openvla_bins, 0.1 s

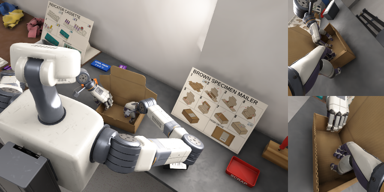R -86 124 1407, -18 72 67, -54 -64 54, 26, tips 16 25 124, 21 67 125, 4 66 124, -12 69 121, -28 72 110. L -234 60 1419, -2 61 79, -92 -33 23, 25, tips 15 -27 123, 21 -67 124, 4 -67 124, -13 -68 121, -28 -69 109. Base. Camera 1134, 6 -68 -73

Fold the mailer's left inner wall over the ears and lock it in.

128 128 128 128 128 128 64 128 128 128 128 128 128 128 128 128 128 128 128 128 128 128 129 119 118 128 128 128 78 128 128 128 128 128 128 128 128 128 128 128 128 128 128 128 128 128 128
